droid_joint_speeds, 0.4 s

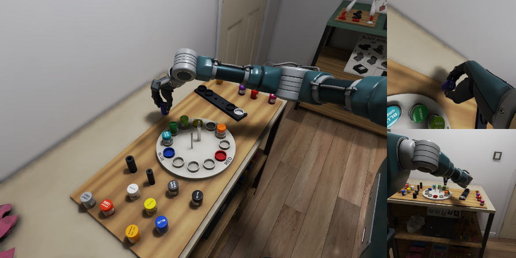R joints 59 33 -53 78 35 -73 43, 701 -175 86, 0 0 -100, 99 -13 0, 22, tips 15 27 124, 23 65 125, 6 65 125, -10 40 60, -21 40 54. Torso joints 692. Base. Camera 233 289 609, 42 -57 -71, -82 -58 -1

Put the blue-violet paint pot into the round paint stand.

[-0.05, 0.07, -0.04, 0.75, -0.06, -0.49, 0.42, 0.92, 0.000, 0.000, 0.000, 0.000, 0.000, 0.000, 0.000, 0.000, 0.000, 0.000, 0.003, -0.007, -0.001, 0.004, -0.006, -0.001, 0.000, 0.000, 0.000]
